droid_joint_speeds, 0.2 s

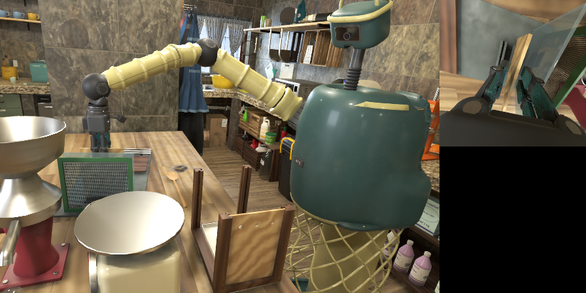R joints 122 17 45 72 -48 -72 39, 908 -109 185, 0 0 -100, 7 100 0, 28. Torso joints 652. Base. Camera 744 831 557, -25 -91 -34, -97 24 8

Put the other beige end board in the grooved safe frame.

[0.00, 0.00, 0.00, 0.00, 0.00, 0.00, -0.01, 1.00, 0.000, 0.000, 0.000, 0.00]
